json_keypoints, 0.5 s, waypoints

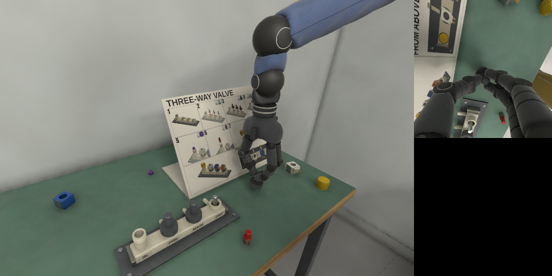R 645 -328 74, -4 0 -100, -100 -1 4, 3, tips 0 -13 176, 15 13 178, -15 13 178. Base. Camera 412 152 439, 60 -66 -45, -73 -68 2
{"arm": {"points": [650.3, -328.2, 194.1, 656.9, -327.9, 73.7, 633.8, -328.1, 74.7], "thumb": [0.0, -12.8, 175.8], "index": [15.2, 13.0, 178.0], "middle": [-15.2, 12.7, 177.7]}, "base": [0.0, 0.0, 0.000]}

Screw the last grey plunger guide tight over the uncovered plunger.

{"arm": {"points": [652.4, -289.5, 220.0, 657.7, -283.8, 99.9, 641.7, -295.9, 100.3], "thumb": [0.0, -2.9, 171.4], "index": [15.2, 4.1, 174.4], "middle": [-15.2, 4.1, 174.6]}}
